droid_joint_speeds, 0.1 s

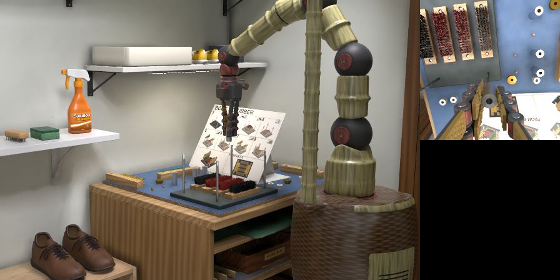R joints -24 1 23 97 -1 59 -84, 497 208 221, 0 -1 -100, 95 32 0, 20. Torso joints 198. Base. Camera -1406 1107 541, 91 -39 -17, -40 -92 1

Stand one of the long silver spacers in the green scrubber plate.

[0.07, -0.05, 0.05, 0.09, 0.00, -0.10, -0.07, 0.91, 0.000, 0.000, 0.000, 0.00]
